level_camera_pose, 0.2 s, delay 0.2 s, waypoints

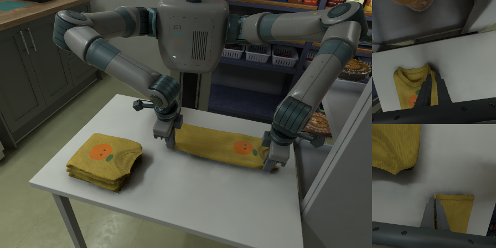R -21 588 654, 8 96 26, 27 -27 92, 4. L 297 588 569, 7 96 27, -26 27 -93, 13. Base. Camera 612, 3 60 80, 100 -5 0
R495647413508596526527473592004 L574647392507596527474527407013 B500500500

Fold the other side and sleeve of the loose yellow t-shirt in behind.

R495647413507596526527473592013 L574647392507596526474527407013
